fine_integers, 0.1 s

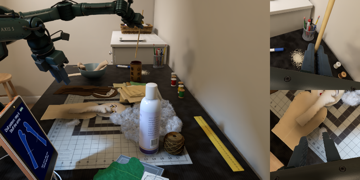R 399 -121 188, 25 34 -91, 82 -57 1, 30. L 732 396 322, 54 68 -49, 78 -62 0, 5. Camera 602 -838 450, 8 92 -39, 100 -8 1
39890,-12113,18817,-25581,-13482,-5735,3013,73161,39631,32156,-21501,-10389,-12570,513

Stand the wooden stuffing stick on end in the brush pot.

39879,-12117,18818,-25570,-13489,-5732,3013,73098,38749,29497,-21002,-10020,-12967,656
